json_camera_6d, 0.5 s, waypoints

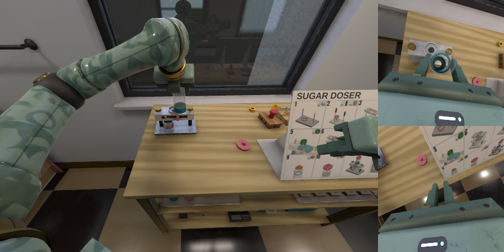R 307 53 273, 8 33 94, 98 14 -13, 14. L -37 -123 461, 5 23 97, 100 0 -5, 48. Base. Camera 437, 0 -75 -67
{"right": {"position": [0.307, 0.053, 0.273], "rotation": [0.174, -0.933, 0.314, 0.981, 0.138, -0.135], "gripper": 0.014}, "left": {"position": [-0.037, -0.123, 0.461], "rotation": [0.011, -0.974, 0.225, 0.999, 0.000, -0.047], "gripper": 0.048}, "base": [0.000, 0.000, 0.000]}

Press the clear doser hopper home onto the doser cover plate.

{"right": {"position": [0.307, 0.053, 0.273], "rotation": [0.174, -0.933, 0.314, 0.981, 0.138, -0.136], "gripper": 0.014}, "left": {"position": [-0.069, -0.118, 0.475], "rotation": [-0.053, -0.973, 0.226, 0.999, -0.050, 0.016], "gripper": 0.039}, "base": [0.000, 0.000, 0.000]}
